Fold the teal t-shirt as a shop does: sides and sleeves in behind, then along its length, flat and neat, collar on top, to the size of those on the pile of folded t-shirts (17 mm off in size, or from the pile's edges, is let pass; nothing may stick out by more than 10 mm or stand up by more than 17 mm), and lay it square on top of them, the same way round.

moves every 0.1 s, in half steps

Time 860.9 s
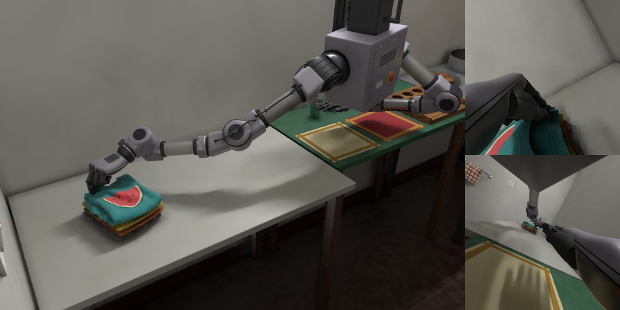C530 R603704655453580461425441470029t555604574i530643597m505654602r480644598l456622585e712675648 L387697530461586469561550561000t514460626i521449626m505450626r489460560l473463554e503669566

Lr500499497l500499498
Lr500499497l500499498
L500498500
L498498498r500499498l500499498
L498496498
L498496498r500498499l500499499
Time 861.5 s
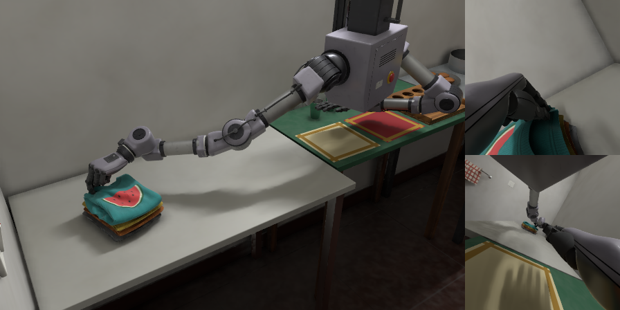C530 R603704655453580461425441470029t555604574i530643597m505654602r480644598l456622585e712675648 L387697530461586469561550561000t514460626i521449626m505450626r488458556l472461551e503669567

L496498496l500499500
L496498494l500499500
L496500496
L496498496
L494500496
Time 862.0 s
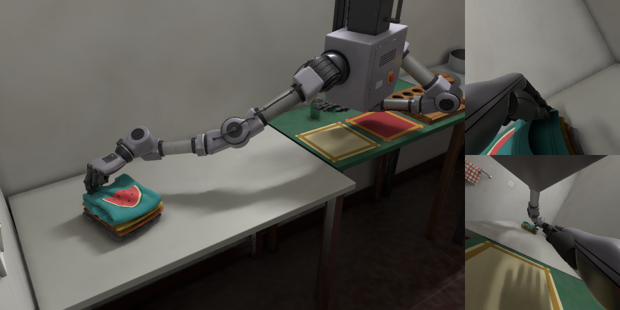C530 R603704655453580461425441470029t555604574i530643597m505654602r480644598l456622585e712675648 L386697529461587469561550561000t514460626i521449626m505450626r488457555l472460551e501667568

L494498494
L494500494
hold
hold
hold
hold
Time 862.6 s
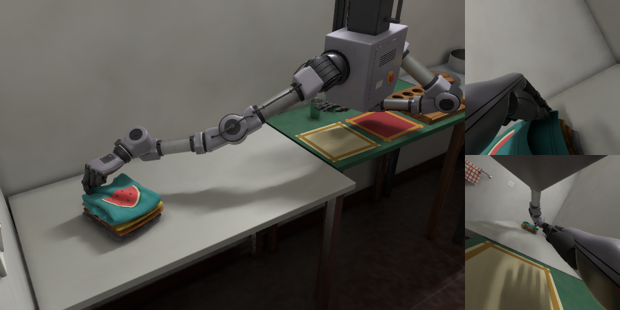C530 R603704655453580461425441470029t555604574i530643597m505654602r480644598l456622585e712675648 L385696528461586469561550561000t514460626i521449626m505450626r488457555l472460551e500666570

Lt507452474m500520487
Lt506461481i499518491m500514490r500501502l500500501
Lt502486493i500501498m500499496r500501505l500501504
Lt501508498i501493499m500487499r500503508l501502508
Lt501514498i501486500m500485500r500501507l501502506
Lt501516499i502484500m500486502r500501505l500501504
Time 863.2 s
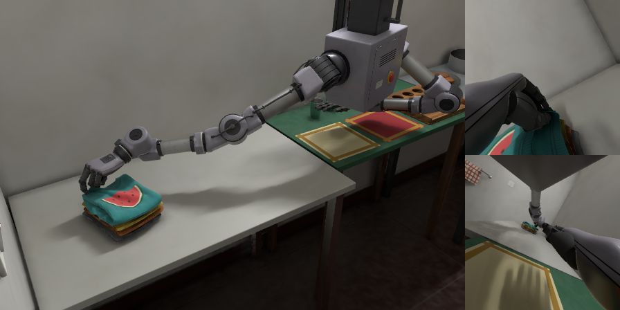C530 R603704655453580461425441470029t555604574i530643597m505654602r480644598l456622585e712675648 L385696528461586469561550561015t515468624i522439625m505436625r489459564l473462558e500666570

Lt500510500i501490500m500494501r500501503
Lt500503500m500499500r500501502l500500501
Lt500499501i500501500m500501500
hold
hold
L500498500
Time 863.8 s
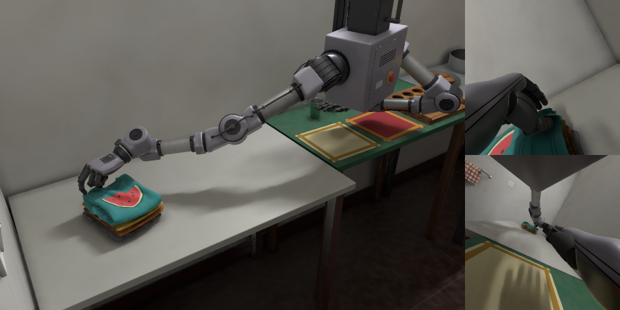C530 R603704655453580461425441470029t555604574i530643597m505654602r480644598l456622585e712675648 L385696528461586469561550561025t515473625i522433625m505433625r489460566l473462559e500666570

hold
hold
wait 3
L504498504
L507498508
L511498509
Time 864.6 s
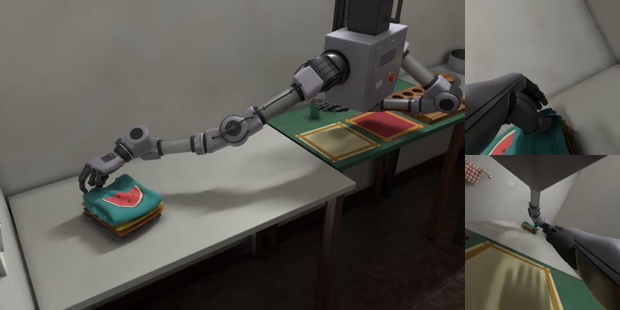C530 R603704655453580461425441470029t555604574i530643597m505654602r480644598l456622585e712675648 L385696529461586469561550561024t515473625i522433625m505433625r489460566l473462559e501667569

L511498509
L511496509
L509496509
L507492508
L507488508
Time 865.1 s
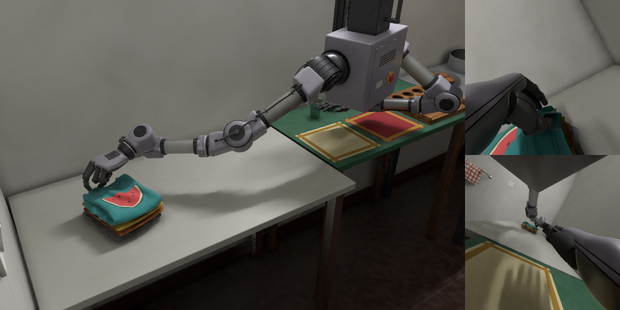C530 R603704655453580461425441470029t555604574i530643597m505654602r480644598l456622585e712675648 L388695531461586469561550561024t515473625i522433625m505433625r489460566l473462559e504669564

L506482506
L504478506
L504478506
L506482506
L508484505500500498500
